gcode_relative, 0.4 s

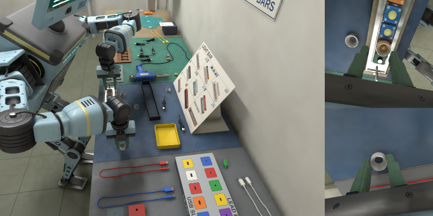R 492 -327 40, 0 0 -100, 96 27 0, 27. L 342 20 73, -1 0 -100, -96 -27 1, 38. Base. Camera 692 -895 770, -6 75 -66, 99 11 4

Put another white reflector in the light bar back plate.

T1 G91 G1 X-21.4 Y36.0 Z42.2 A0.0 B0.0 C0.0 S23.4
T2 G91 G1 X81.3 Y30.9 Z10.7
